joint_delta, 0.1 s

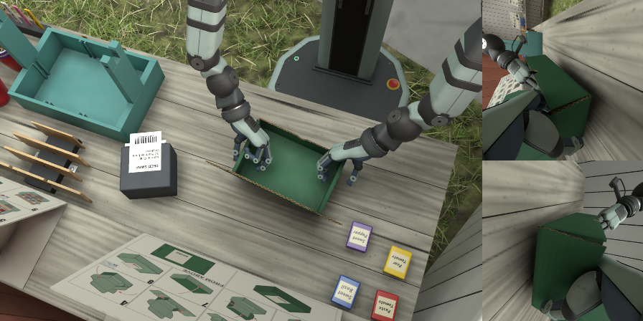R joints 119 -3 -4 99 -39 19 -100, 570 -82 60, 64 -5 -76, 3 100 -4, 45, tips 12 8 104, 20 65 105, 5 65 105, -8 32 59. L joints 120 18 8 106 -27 8 -115, 542 121 62, 58 2 -81, -1 100 2, 42, tips 13 -12 104, 18 -67 105, 4 -67 105, -10 -67 102. Torso joints 675. Base. Camera 920 149 1111, -30 -22 -93, -36 93 -10

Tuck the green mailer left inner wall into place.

R565514495494502368586502t500499500i500500500m500500500r500497501 L564505497497529397589502t500501500i499499501m500499500r500499500 B500500500
